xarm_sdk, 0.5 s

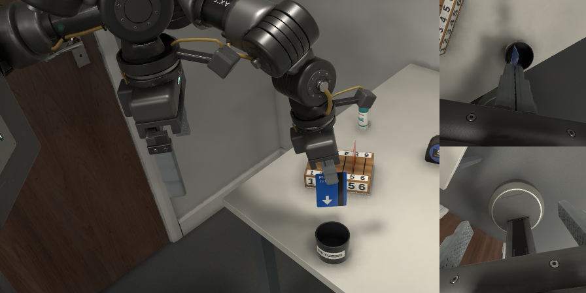R 452 -69 390, 0 0 -100, 0 -100 0, 110. L 670 68 186, 18 -1 -98, -9 -100 0, 0. Camera 562 -513 743, -10 78 -62, 99 -1 -17
right.set_servo_cartesian([451.7, -69.4, 389.9, -180.0, 0.0, -0.1])
right.set_gripper_position(850)
left.set_servo_cartesian([670.4, 68.3, 186.2, -179.8, -10.2, -5.0])
left.set_gripper_position(0)

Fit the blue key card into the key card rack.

right.set_servo_cartesian([451.9, -69.4, 389.9, -180.0, 0.0, -0.1])
left.set_servo_cartesian([676.2, 109.4, 185.7, -179.9, -9.9, -26.8])
left.set_gripper_position(2)
